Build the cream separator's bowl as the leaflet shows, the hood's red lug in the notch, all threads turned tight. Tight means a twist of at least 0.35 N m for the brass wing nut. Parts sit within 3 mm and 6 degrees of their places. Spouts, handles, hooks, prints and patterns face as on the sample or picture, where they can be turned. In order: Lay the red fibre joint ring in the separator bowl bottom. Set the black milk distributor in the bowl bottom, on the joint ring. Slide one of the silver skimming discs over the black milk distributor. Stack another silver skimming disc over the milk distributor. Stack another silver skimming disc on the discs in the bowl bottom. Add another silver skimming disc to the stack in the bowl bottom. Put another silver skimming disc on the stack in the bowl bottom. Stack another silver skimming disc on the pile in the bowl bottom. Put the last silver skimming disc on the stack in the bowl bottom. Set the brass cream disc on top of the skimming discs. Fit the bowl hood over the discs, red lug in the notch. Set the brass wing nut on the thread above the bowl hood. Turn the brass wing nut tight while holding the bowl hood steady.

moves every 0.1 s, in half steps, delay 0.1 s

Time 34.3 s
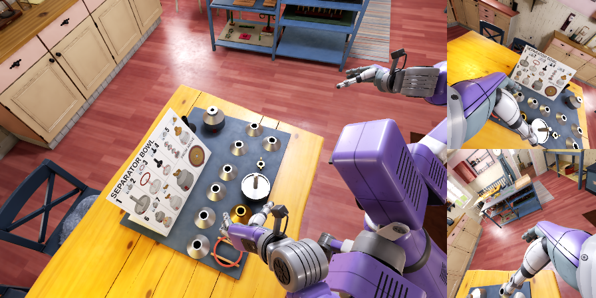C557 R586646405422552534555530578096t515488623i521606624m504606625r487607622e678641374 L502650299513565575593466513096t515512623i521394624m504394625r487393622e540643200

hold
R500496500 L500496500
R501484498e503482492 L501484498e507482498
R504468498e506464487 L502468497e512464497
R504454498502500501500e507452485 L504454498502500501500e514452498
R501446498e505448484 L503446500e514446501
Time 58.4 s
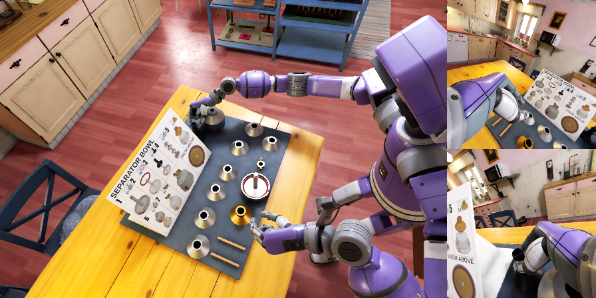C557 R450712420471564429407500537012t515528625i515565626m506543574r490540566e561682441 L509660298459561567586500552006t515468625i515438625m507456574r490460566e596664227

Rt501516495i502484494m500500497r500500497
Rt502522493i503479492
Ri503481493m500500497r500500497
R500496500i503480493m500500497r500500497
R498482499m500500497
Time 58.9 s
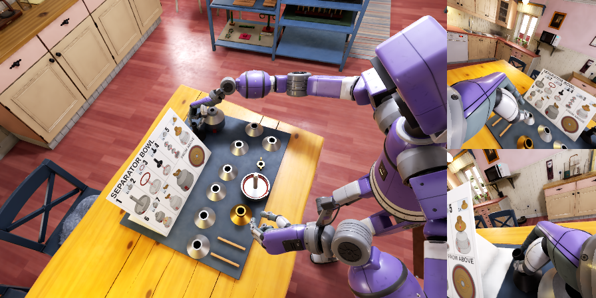C557 R450712420471564429407500537009t515529624i515563625m506543572r490540563e561682441 L509660297459561567586500552006t515468625i515438625m507456574r490460566e596664227

R498464499500502500500m500500497r500500497
R500442497
R505426497m500500497r500501497
R517408491500502500500
R532404482m500500497r500501498
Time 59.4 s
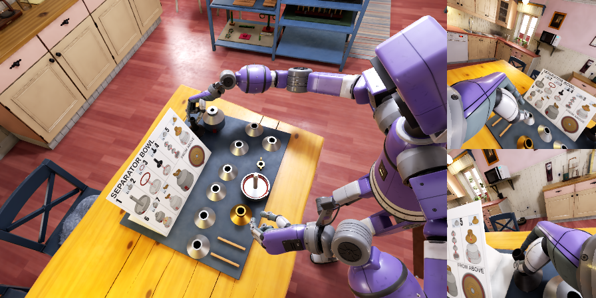C557 R450701419471564429408500538009t515529624i515563625m507544567r490541559e561678444 L509660298459561567586500552006t515468625i515438625m507456574r490460566e596664227

R554416474498502499500
R573434466498502499500t503521493m500501497r500501499e550476555
R586452459500502500500
R594466452500502500500
R593478444r500501499
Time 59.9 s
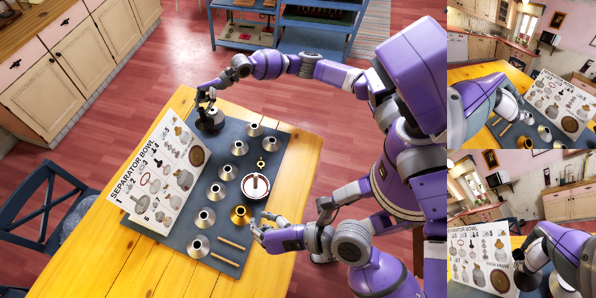C557 R466680412468564430409499541010t515529624i515563625m507545563r490542557e572671458 L509660298459561567586500552006t515468625i515438625m507456574r490460566e596665227

R587484436498500499500
R577490426498502499500
R570496415
R561500408
R555504406498500499500e470514476
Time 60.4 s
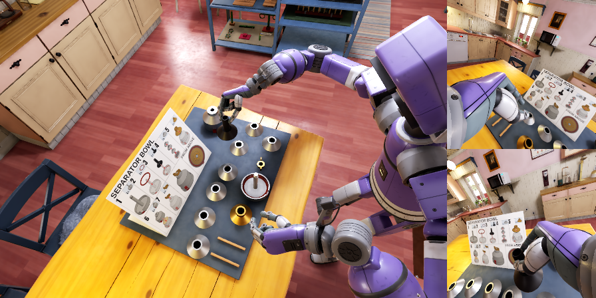C557 R489676393467564431410500543010t515529624i515563625m507545563r490543556e581671463 L509660298459561567586500552006t515468625i515438625m507456574r490460566e596665227

R552506403498502499500e459516468
R549506403500502500500e451520459
R550506402
R548504408500502500500
R542506418
